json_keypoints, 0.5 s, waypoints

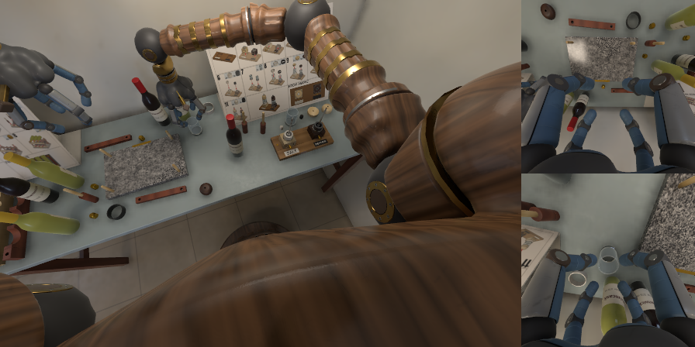R 686 83 978, -1 -1 -100, 54 84 -2, 63, tips 0 -41 179, 41 0 179, 0 41 179, -41 0 179. L 603 353 1188, 0 0 -100, -72 70 -1, 76, tips 0 48 179, 48 0 179, 0 -48 179, -48 0 179. Base. Camera 93 -15 1617, 36 -13 -92, -34 -94 0
{"right": {"points": [687.7, 84.0, 1098.0, 664.0, 47.6, 978.6, 708.8, 117.4, 977.3], "thumb": [0.0, -41.2, 178.8], "index": [40.9, 0.2, 178.7], "middle": [0.2, 41.3, 178.7], "ring": [-41.3, 0.3, 178.8]}, "left": {"points": [602.4, 353.6, 1307.8, 568.3, 386.7, 1187.5, 637.3, 319.4, 1188.0], "thumb": [0.0, 48.1, 178.9], "index": [47.5, 0.4, 178.5], "middle": [-0.2, -47.9, 178.7], "ring": [-48.0, -0.1, 178.9]}, "base": [0.0, 0.0, 0.000]}

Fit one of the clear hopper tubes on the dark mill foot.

{"right": {"points": [686.2, 81.5, 1050.0, 664.1, 46.6, 929.9, 708.9, 116.5, 930.1], "thumb": [0.0, -40.8, 178.8], "index": [41.0, 0.3, 178.7], "middle": [0.3, 40.8, 178.6], "ring": [-41.5, 0.4, 178.7]}, "left": {"points": [602.5, 353.1, 1308.1, 568.2, 386.4, 1187.9, 637.4, 318.9, 1188.4], "index": [47.6, 0.4, 178.5], "middle": [-0.4, -48.0, 178.9], "ring": [-47.9, -0.3, 178.7]}, "base": [0.0, 0.1, 0.000]}
